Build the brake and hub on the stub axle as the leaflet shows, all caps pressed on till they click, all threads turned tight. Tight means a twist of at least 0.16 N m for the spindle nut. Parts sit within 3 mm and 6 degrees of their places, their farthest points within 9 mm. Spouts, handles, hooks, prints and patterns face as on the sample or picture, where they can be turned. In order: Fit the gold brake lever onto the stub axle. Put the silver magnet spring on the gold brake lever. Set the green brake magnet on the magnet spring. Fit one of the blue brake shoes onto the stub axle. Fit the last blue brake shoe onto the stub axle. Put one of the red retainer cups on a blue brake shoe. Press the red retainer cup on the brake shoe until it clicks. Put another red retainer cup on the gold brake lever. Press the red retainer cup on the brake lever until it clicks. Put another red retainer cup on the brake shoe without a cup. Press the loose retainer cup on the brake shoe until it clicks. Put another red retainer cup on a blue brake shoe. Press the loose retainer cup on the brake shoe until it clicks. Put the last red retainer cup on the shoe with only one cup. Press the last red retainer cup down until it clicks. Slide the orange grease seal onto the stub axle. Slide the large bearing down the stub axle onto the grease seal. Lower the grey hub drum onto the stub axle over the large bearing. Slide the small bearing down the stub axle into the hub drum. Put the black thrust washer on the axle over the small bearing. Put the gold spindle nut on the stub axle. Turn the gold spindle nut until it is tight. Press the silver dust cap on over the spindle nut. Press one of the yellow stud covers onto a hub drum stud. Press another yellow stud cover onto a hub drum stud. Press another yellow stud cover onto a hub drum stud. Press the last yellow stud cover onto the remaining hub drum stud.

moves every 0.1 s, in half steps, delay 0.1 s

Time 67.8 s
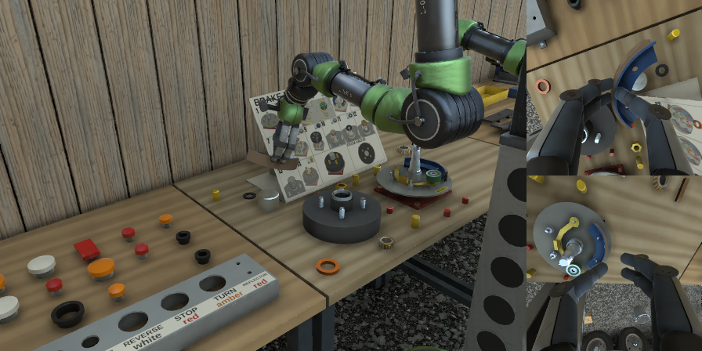C525 R610604561512598512560483578017t500482645i512517647m488517646e670560503 L511611518469593481480513597000t500508644i512492647m488492646e575562437

L645498481492552490500
L644518495493558489500
L642534505492562486500
L638548517493562484500
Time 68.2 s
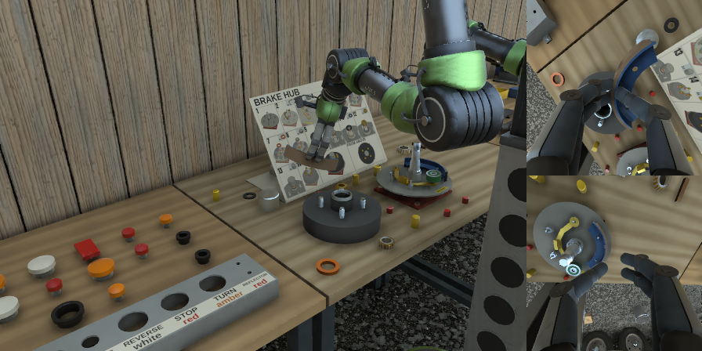C525 R611604561512598513560483578017t500482645i512517647m488517646e670560503 L532612516469594487509517598000t500508644i512492647m488492646e572558424

L634558526493564484500
L633562535494562480500
L633562540495562478500
L634558542492560474500
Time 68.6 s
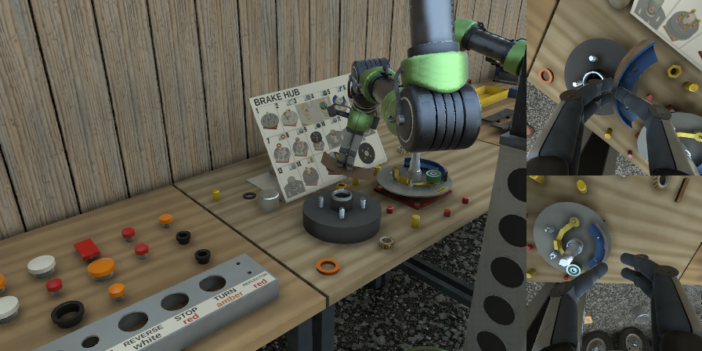C525 R610604561512598513560483578017t500482645i512517647m488517646e670560503 L550620520472596492538519591000t500508644i512492647m488492646e565558422

L633554544493560472500
L631542547493556470500i500529483m500527484
L623532545496552469500
L601520538496542472500
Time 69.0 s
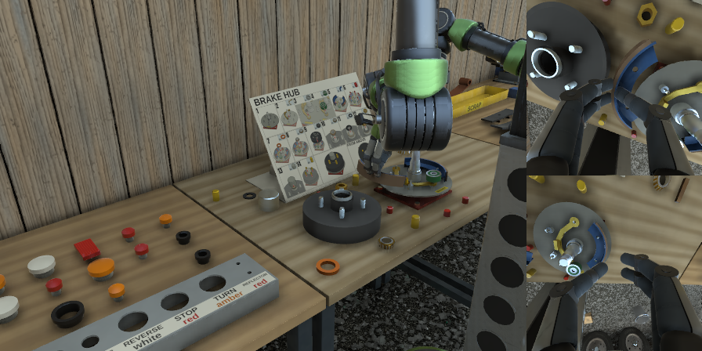C525 R610604561512598513560483578017t500482645i512517647m488517646e670560503 L570628527484599495566515574000t500508644i512492647m488492646e559561430

L577512528497532477500
L546506517
hold
hold
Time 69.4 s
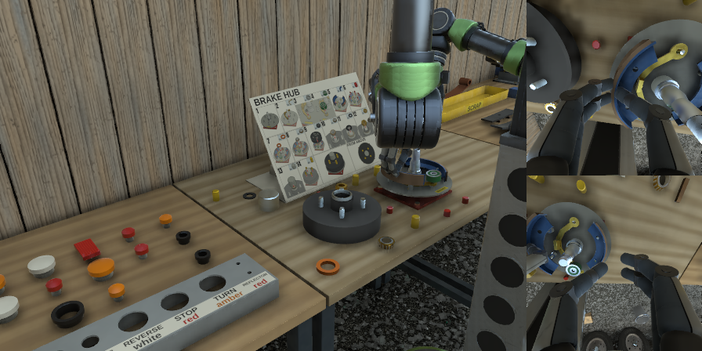C525 R611605561512598512560483578017t500482645i512517647m488517646e670560503 L582630532494600495579508561000t500508644i512492647m488492646e559563439

hold
L502498501501500498500
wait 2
L499502502
L498506503503500499500
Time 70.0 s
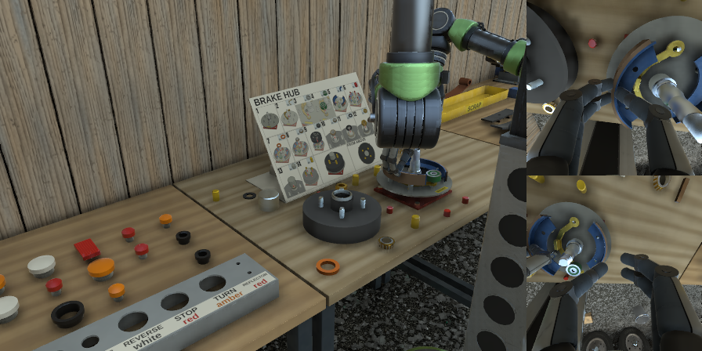C525 R610604561512598512560483578017t500482645i512517647m488517646e670560503 L582630532495600496579507561000t500508644i512492647m488492646e559563439

L498514503
L499522502t500471481
L499526497
L501526498
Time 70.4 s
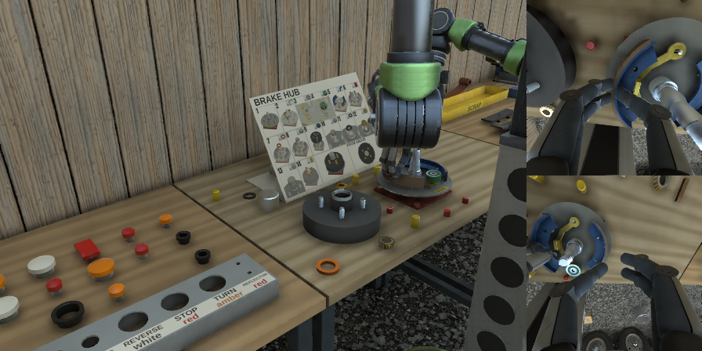C525 R610604561512598512560483578017t500482645i512517647m488517646e670560503 L582633533495600497579506561000t500508644i512493647m488492646e559563439

L501518498
hold
L500502500
hold
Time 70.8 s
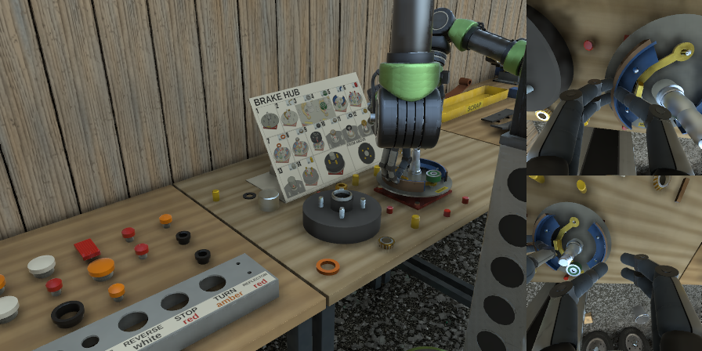C525 R610605561512598512560483578017t500482645i512517647m488517646e670560503 L582635533495600497579506561000t500507644i512492647m488492646e559563439

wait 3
L500500500
hold
hold
L500498500
Lt500472482i500530482m500528483
hold
hold
L500500500t500485493i500516493m500515493
Lt500499500i500501500m500501500
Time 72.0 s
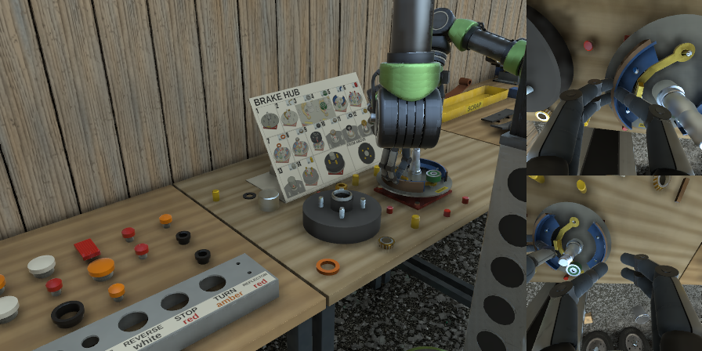C525 R610604561512598512560483578017t500482645i512517647m488517646e670560503 L582636533495600497579506561000t500507644i512492647m488492646e559563440

Lt500501500i500499500m500499500
L500500500t500502500i500497500m500497500
Lt500503499i500497499m500497499
Lt500507500i500492500m500493500
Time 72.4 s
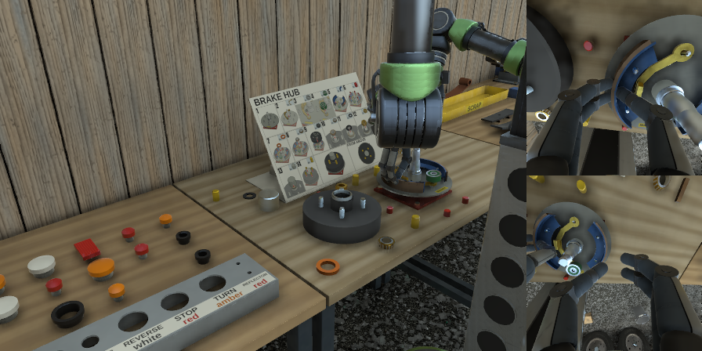C525 R611604561512598513560483578017t500482645i512517647m488517646e670560503 L582636533495600497579506561004t500510645i512490647m488489647e559563440

Lt500509500i500493499m500494500
Lt500507501i500495500
Lt500506501
Lt500505502
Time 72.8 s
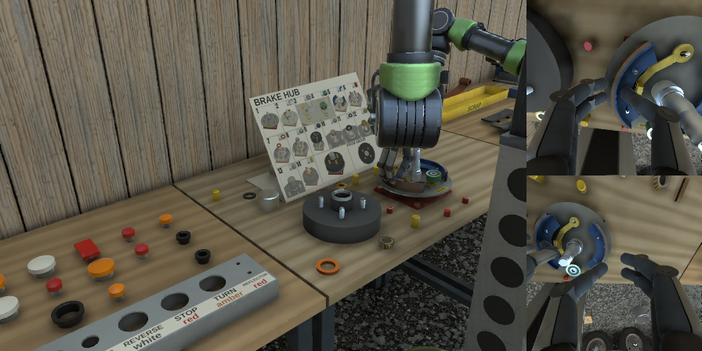C525 R610604561512598512560483578017t500482645i512517647m488517646e670560503 L582635533495600497579506561018t500518644i512483647m488483646e559563440

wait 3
R499490506504504505500 L501486498
R495478516506508509500 L504470498499502502500t500507501i500497500m500496500
R485462540507518511500 L519450484500510500500
R474448566506530513500 L540442469501522498500t500500499m500497500
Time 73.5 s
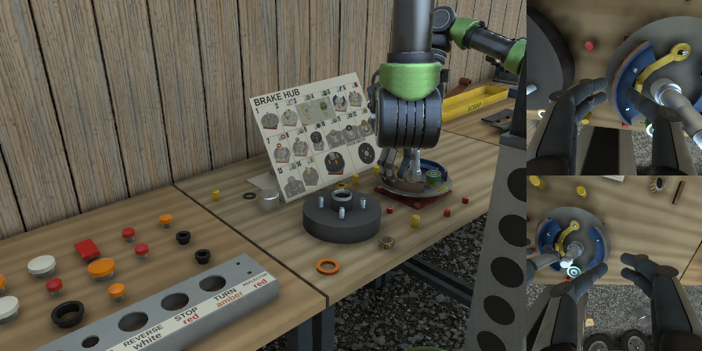C525 R610602563509599514563483576017t500482645i512517647m488517646e669560503 L582632532495600497580506560027t500525646i512481647m488481646e559563439

R463438590503544514500 L566460447500534496500
R460432607501556514500 L587486431500546496500t500497500
R464428616496570514500 L598518421500552493500t500498500
R474424618492584514500 L601538419500552493500
